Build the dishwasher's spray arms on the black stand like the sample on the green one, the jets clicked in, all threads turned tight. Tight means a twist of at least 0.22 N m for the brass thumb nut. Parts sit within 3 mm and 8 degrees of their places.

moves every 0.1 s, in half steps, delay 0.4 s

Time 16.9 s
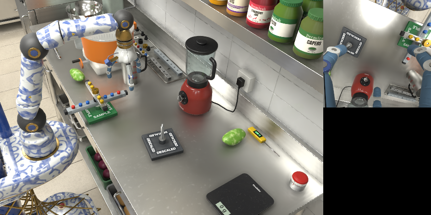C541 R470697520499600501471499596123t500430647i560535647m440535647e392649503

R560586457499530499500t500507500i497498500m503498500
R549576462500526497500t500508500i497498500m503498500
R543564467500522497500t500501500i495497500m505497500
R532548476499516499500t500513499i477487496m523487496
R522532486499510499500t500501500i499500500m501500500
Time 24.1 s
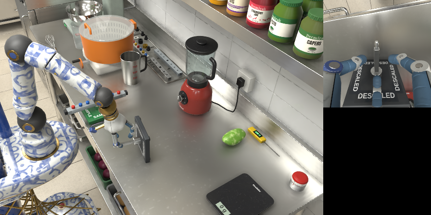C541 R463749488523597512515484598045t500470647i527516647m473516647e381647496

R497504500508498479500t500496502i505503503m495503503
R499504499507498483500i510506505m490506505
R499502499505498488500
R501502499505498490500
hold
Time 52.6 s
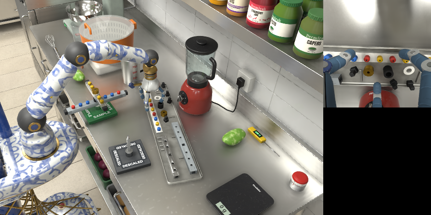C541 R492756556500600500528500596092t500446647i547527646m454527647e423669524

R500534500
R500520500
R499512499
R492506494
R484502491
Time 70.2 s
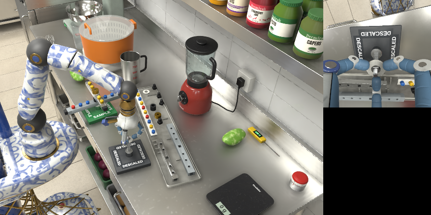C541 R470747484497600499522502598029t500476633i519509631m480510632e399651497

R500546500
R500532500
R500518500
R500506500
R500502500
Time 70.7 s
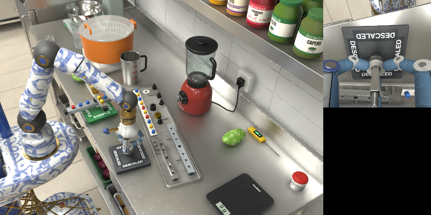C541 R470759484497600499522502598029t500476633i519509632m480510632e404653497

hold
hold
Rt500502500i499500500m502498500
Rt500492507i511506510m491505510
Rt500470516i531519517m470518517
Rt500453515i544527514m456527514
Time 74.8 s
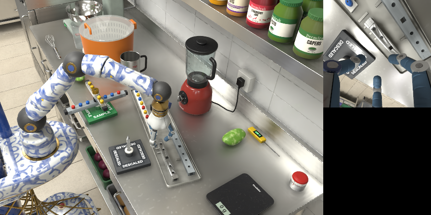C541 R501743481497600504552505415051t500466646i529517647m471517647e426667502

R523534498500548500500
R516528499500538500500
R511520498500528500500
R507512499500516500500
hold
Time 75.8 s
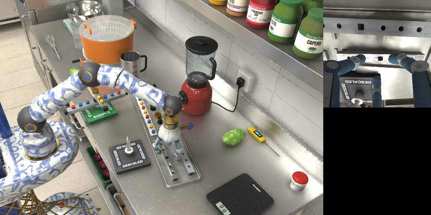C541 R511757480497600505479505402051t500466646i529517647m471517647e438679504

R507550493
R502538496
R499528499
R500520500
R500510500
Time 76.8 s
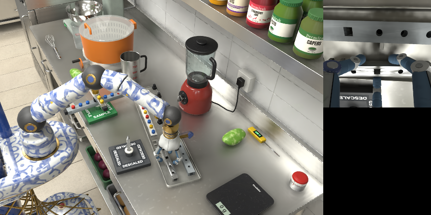C541 R512769479500600505478505403051t500466646i529517647m471517647e441683505

Rt500504500i495497500m504497500
Rt500504500i495497500m504497500
Rt500504500i495497500m504497500
Rt500504500i495497500m505498500
Rt500504501i499500500m500501500
Rt500505500m500500499
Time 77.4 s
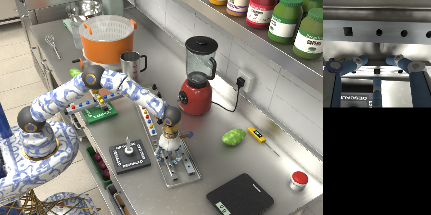C541 R512768479500600505478505403040t500471646i524513647m475514647e441683505

Rt500505500
Rt500506499
Rt500502499i497499499m503498499
Rt500504498i493496497m508495498
Rt500506497i489494495m512493496
R500498500t500508497i489494495m513492495
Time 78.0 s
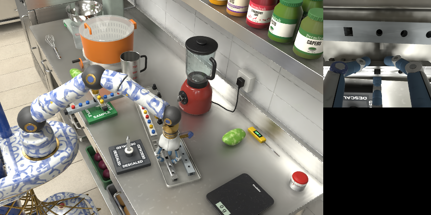C541 R512768479500600505478505403034t500478647i521512647m475514647e441683505

R500492500t500508497i491497497
R500482500i493500498m513491494
R500462500m512492495
R500444503501498499500i492502498
R495430515509486489500m511491495
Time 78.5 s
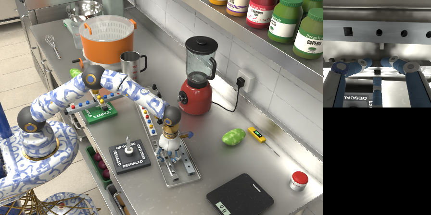C541 R512768479500600505478505403026t500481646i516507645m477514647e441683505

R490426533517468480500
R484436552527448468500
R482450564534434457500
R481460568535428452500i493497497m513493495
R479462570534428448500
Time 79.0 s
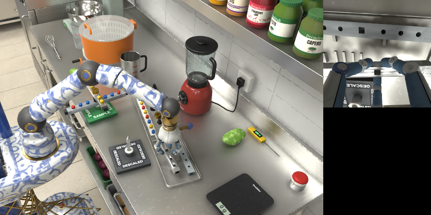C541 R512756481505599510485510402026t500482646i515508645m476514647e437678505

R482464570530430441500
R482464567528434435500
R482466567521440428500
R484468566516446422500e470484481
R482466567509458414500i493501497m513491495
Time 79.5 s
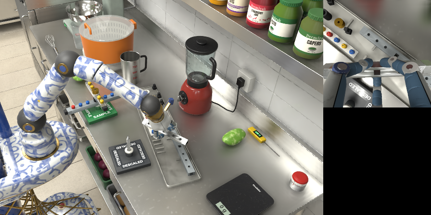C541 R508744499528585545550527417025t500482645i515506645m476514647e421662497

R483466568505468410500
R482468567498482408500
R482472567494494406500
R484482566488506412500
R485496559487514420500i494502498
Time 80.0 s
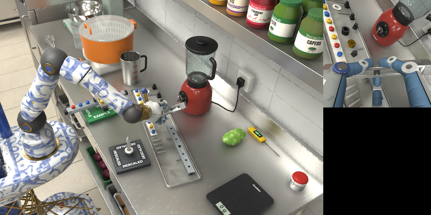C541 R505734518549552571587483453024t500483645i514505644m475514647e411657491

R487514549487518434500
R491526538489520448500
R496532522493514468500
R498532510496506487500
R500520500
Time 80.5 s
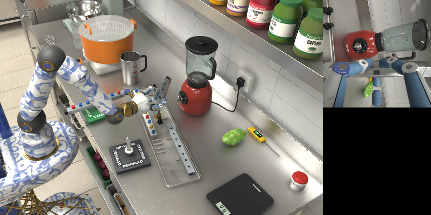C541 R501729534574511567549423459024t500483645i514505644m475513647e408655493

hold
Ri494503498m514493494
R500500500
R499502501500502500500
R496510504500508500500
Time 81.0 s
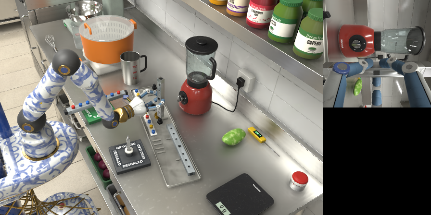C541 R501735538580500560530414460024t500483645i514506644m475513647e419661496

R493518507501512501500
R494516505501510501500
hold
hold
hold
hold
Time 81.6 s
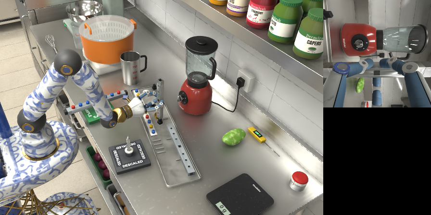C541 R500738539583501556529414458024t500483645i514506644m475514647e420662498

R500504500i494503499
R500508500500500497500
R500510500
R500510500
R500510500
R500514500
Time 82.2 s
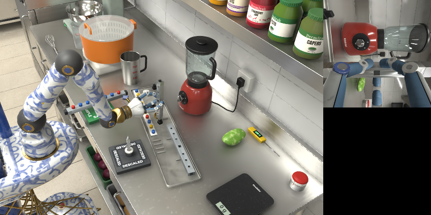C541 R500739539584500555528414458024t500483645i514506644m475514647e421662498

R500498500
Rt500501500i493501498m513489494
hold
Rt500503499i495498497m514491495
hold
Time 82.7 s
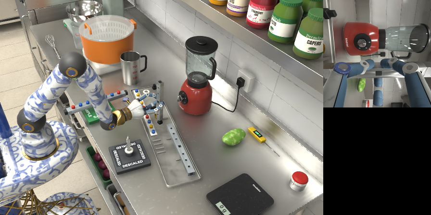C541 R500741539584499555527414457024t500486644i514508645m476517647e424665499

hold
R500490500
R500478500
R500468500
R500464500
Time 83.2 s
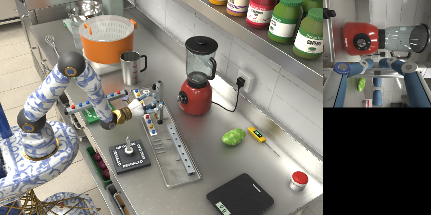C541 R500740539584500555527414457023t500484645i513505644m475515647e423664499

R500470500
R500478500
R500488500
hold
hold
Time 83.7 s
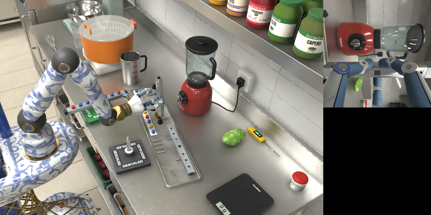C541 R500734539584500555527414457023t500483645i513504643m476515647e418660499

Rt500504498i495502499m512491495
R500502500
R500514500500502506500
R501524499499504511500
R501518499
R499506499
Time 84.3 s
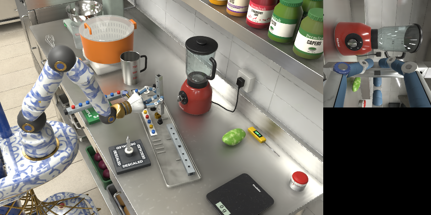C541 R500732539584500555527414457023t500483645i513504644m476515647e415658499

R499500499499500501500
hold
hold
R500500500
R500504500500498497500
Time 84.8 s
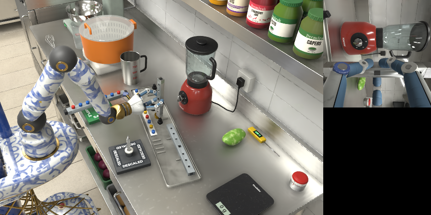C541 R500736539585504553531415457023t500483645i513505644m475514647e416659499

R500508500500498494500
R501512499499498496500
R501512499
R500510500
R500510500
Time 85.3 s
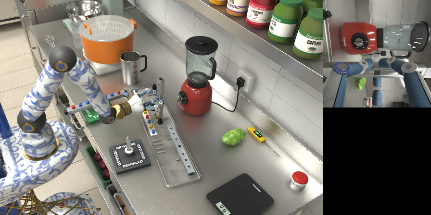C541 R500736539584504554531415458023t500483645i513505644m475514647e416659499

R500512500
R500512500
R499512501
R500510500
R499510499
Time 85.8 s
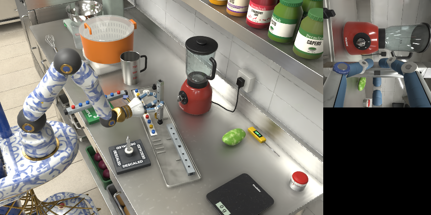C541 R500739539584503554530414458023t500483645i513505644m475514647e420662499

R499510499
R500512500
R500512500i494503499
R500512500
R500510500
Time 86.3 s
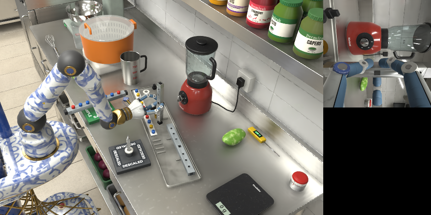C541 R500742539584503554530414458023t500483645i513505644m475514647e423664499

R500498500
Ri494500497m512489495
hold
hold
hold
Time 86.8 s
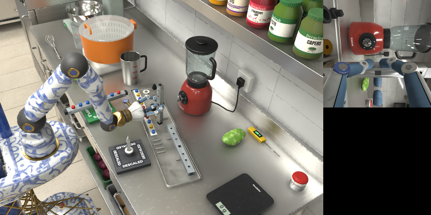C541 R500745539584502554529414458023t500484644i513506645m476516647e425666499

R500500500
hold
R500492500
R500480500
R500468500i495500498m514492494
R500464500
R500470500
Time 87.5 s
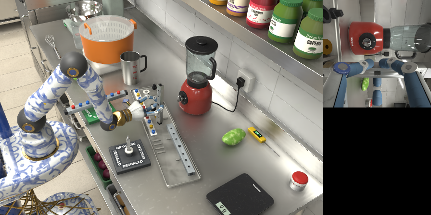C541 R500744539584503554530414459023t500484645i513505644m475515647e424665499

R500478500
R500488500
R500494500
hold
hold
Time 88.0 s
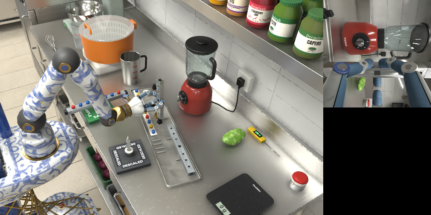C541 R500737539584503554530414458023t500483645i513504643m475515647e418661499

R500478503501498499500
R499458511500492500500m512491495
R496454541500476500500
R495468572500458500500
R496484598499442501500
R495494612499432501500
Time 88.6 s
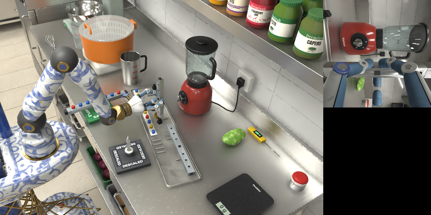C541 R500735539584503555530414458023t500483645i513504643m475515647e416659499

R495498617499430501500
R495502617500430500500
R493502619500428500500
R493502619500430500500
R495506612501436501500
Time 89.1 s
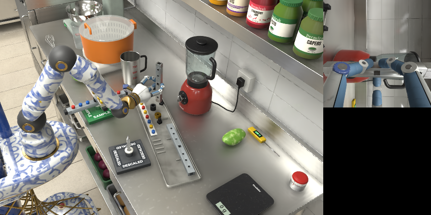C541 R499727559556503582544414473023t500483645i513504643m475514647e417660499

R496512600501442501500
R495522582500452500500
R497530562500464500500
R497532535503480500500
R499528514
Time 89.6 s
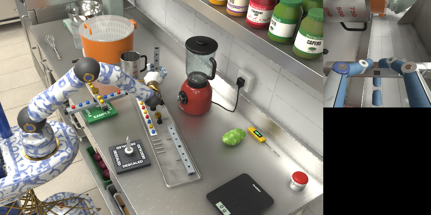C541 R497728590499504600552414504023t500483645i513504643m475514647e436677507

R499516501
R499506499500502500500
hold
hold
hold
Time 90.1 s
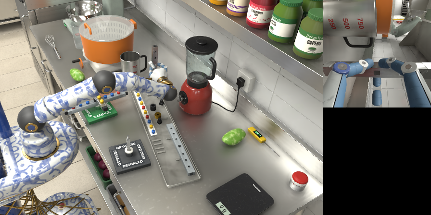C541 R496735603471503596549415518023t500483645i513504643m475514647e447697517

R501502501500498497500
R500508503500496497500
R500512503499496499500i494502498
R501510501
R500510500
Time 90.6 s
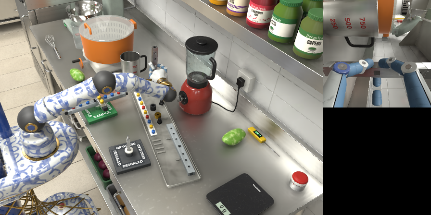C541 R496736603472503596549415517023t500483645i513504643m475514647e447697517

R500510500
R499510499
R499510499
R500512500
R500512500
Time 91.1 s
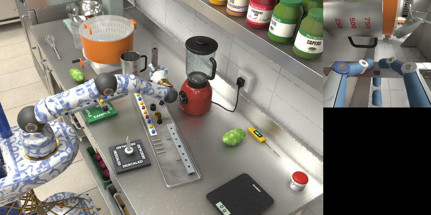C541 R496739604469504595548414519023t500483645i513504643m475514647e448700518

R500512500
R500510500
R500512500
R500512500
R500512500
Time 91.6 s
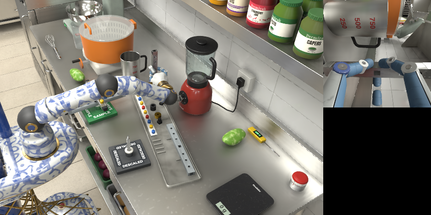C541 R496742604469504595548414519023t500483645i513504643m475514647e448702518

R500512500
R500498500m511489495
hold
hold
hold
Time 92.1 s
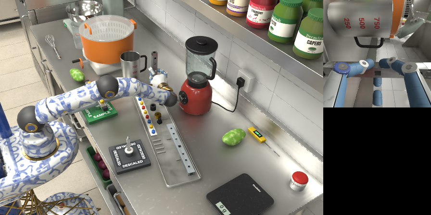C541 R496744604469504595547414519023t500485644i513506644m476516647e449704518

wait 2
R501490499
R501478499
R500468500i496500499m514493495
R497464500
R500468500
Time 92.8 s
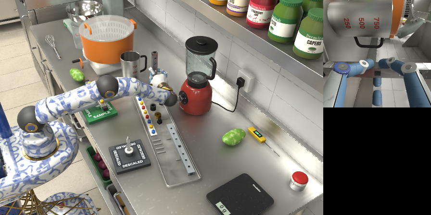C541 R496744604470504595547414519022t500484645i512504643m475515647e449703518

R500476500
hold
hold
Ri495502498m512491495
hold
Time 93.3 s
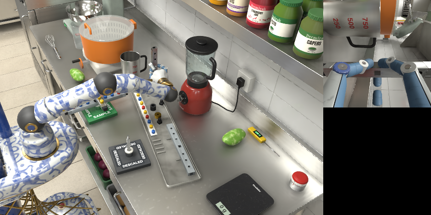C541 R496736604470504595547414519022t500484645i512503643m476515647e447699517

R499498499500500503500
R500498494496504514500
R500498492491508532500
R501498489486512550500
R502498487484514563500
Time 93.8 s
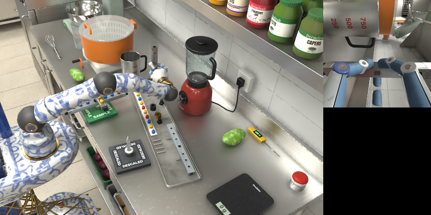C541 R496736604470504595548414519022t500484645i512503643m475514647e447699517

R502498487483516574500
R502498487483516583500
R502496490482518585500
R502496490487518587500e485470495
R502496490489518587500
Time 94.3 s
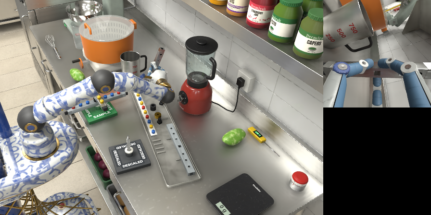C541 R497735601477503597579442520022t500484645i512503643m475514647e446695515

R503496489492518587500
R505496488495518588500
R505496485498518588500
R508496482501518588500i495503499m512490495
R510496478504520588500
